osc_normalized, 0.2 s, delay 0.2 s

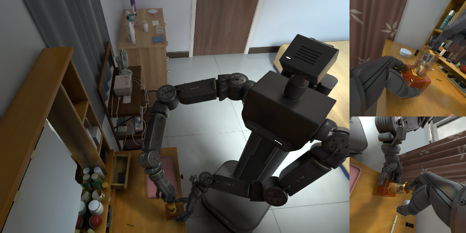R 569 -171 889, 43 16 -89, -35 94 -1, 33, tips 13 8 104, 12 71 105, 6 36 62, -8 34 55, -18 33 50. L 549 -132 792, 72 -57 -41, -62 -78 -1, 53, tips 16 -9 105, 17 -75 107, 4 -74 105, -10 -74 102, -23 -72 92. Base. Camera 771 92 1805, -47 -46 -75, -70 72 0

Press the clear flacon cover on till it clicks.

[0.000, -0.005, -0.029, 0.000, 0.000, 0.000, 0.19, 0.000, 0.000, 0.000, 0.000, 0.000, 0.000, 0.000, 0.000, 0.000, 0.000, 0.000, 0.000, 0.000, 0.000, 0.000, 0.000, 0.000, 0.000, 0.000, 0.000, 0.000, 0.06, 0.000, 0.000, 0.000, 0.000, 0.000, 0.000, 0.000, 0.000, 0.000, 0.000, 0.000, 0.000, 0.000, 0.000, 0.000, 0.000, 0.000, 0.000]
